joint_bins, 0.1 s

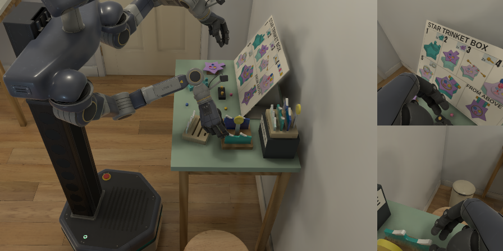R joints -72 52 51 71 -83 -88 110, 538 13 89, 50 6 -87, 13 -99 0, 13, tips 15 33 124, 24 61 126, 6 61 125, -10 40 66, -21 39 60. L joints 64 98 -64 108 71 -100 116, 498 293 302, 35 -33 -88, -40 -90 18, 13, tips 15 -33 124, 24 -60 126, 6 -61 125, -10 -40 66, -22 -39 59. Torso joints 540. Base. Camera 513 -965 1103, -8 70 -71, 99 13 1

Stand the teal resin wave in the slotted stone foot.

129 127 128 125 129 130 131 34 128 128 128 128 128 128 128 128 128 128 128 128 128 128 128 128 128 128 128 128 128 128 35 128 128 128 128 128 128 128 128 128 128 128 128 128 128 128 128 128 128 128
